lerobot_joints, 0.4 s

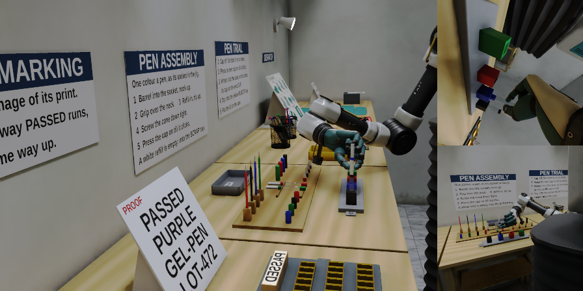R joints 17 19 105 100 -100 -143, 436 -75 91, 46 84 -30, -88 48 0, 0, tips 15 36 124, 16 56 126, 6 45 63, -10 43 56, -22 42 50. Torso joints 312. Base. Camera 1095 922 394, -28 -94 -20, -95 30 -5
{"j1.pos": 17.1, "j2.pos": 19.1, "j3.pos": 104.8, "j4.pos": 100.4, "j5.pos": -100.0, "j6.pos": -143.1, "grip.pos": 0, "thumb_x.pos": 15.3, "thumb_y.pos": 35.6, "thumb_z.pos": 124.5, "index_x.pos": 15.9, "index_y.pos": 56.1, "index_z.pos": 126.1, "middle_x.pos": 6.3, "middle_y.pos": 45.1, "middle_z.pos": 63.2, "ring_x.pos": -10.5, "ring_y.pos": 43.2, "ring_z.pos": 55.6, "little_x.pos": -22.0, "little_y.pos": 42.0, "little_z.pos": 50.4, "t1.pos": 312.0, "forward.pos": 0.0, "left.pos": 0.0, "turn_left.pos": 0.0}

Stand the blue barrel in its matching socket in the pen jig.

{"j1.pos": 16.3, "j2.pos": 17.6, "j3.pos": 101.0, "j4.pos": 98.1, "j5.pos": -100.8, "j6.pos": -147.9, "grip.pos": 0, "thumb_x.pos": 16.1, "thumb_y.pos": 45.5, "thumb_z.pos": 121.5, "index_x.pos": 17.4, "index_y.pos": 46.6, "index_z.pos": 122.8, "middle_x.pos": 6.2, "middle_y.pos": 44.5, "middle_z.pos": 63.6, "ring_x.pos": -10.2, "ring_y.pos": 42.6, "ring_z.pos": 55.8, "little_x.pos": -21.4, "little_y.pos": 41.5, "little_z.pos": 51.3, "t1.pos": 312.0, "forward.pos": 0.1, "left.pos": 0.2, "turn_left.pos": 0.0}
